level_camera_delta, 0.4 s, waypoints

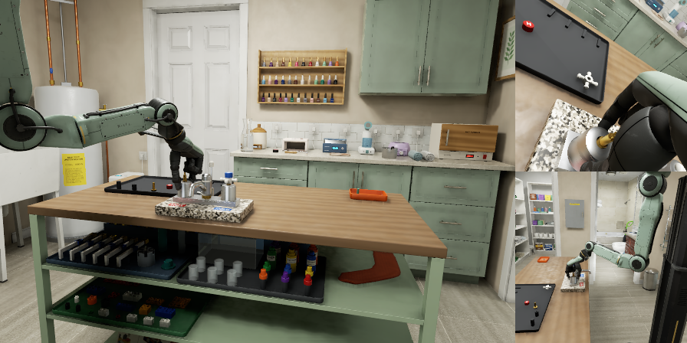R -235 228 1080, 0 100 0, 44 0 90, 29, tips 20 23 149, 20 88 150, 8 54 76, -14 52 67. Base. Camera 1143, 0 17 99, 100 -2 0

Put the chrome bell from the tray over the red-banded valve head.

R500471500500499500510t500492500i500508500m500499507r500497507 B500500500
